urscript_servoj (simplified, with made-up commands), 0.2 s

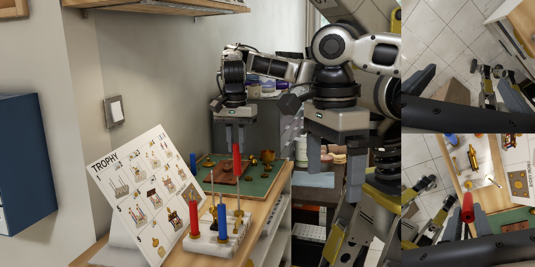R joints 107 33 -99 112 103 -85 24, 381 -91 235, 0 0 -100, 80 -60 0, 21. L joints 139 77 -120 117 -72 102 -140, 342 344 305, 0 0 -100, 0 -100 0, 110. Torso joints 437. Base. Camera 629 843 535, -15 -96 -25, -98 17 -6
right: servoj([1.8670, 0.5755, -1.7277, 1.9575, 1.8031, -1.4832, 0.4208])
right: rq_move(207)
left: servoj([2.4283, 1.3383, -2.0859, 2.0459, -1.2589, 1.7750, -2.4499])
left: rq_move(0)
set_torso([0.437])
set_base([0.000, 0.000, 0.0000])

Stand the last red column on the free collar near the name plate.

right: servoj([1.8367, 0.5753, -1.7462, 1.9655, 1.7664, -1.4583, 0.4281])
right: rq_move(225)
set_base([0.000, 0.000, -0.0002])
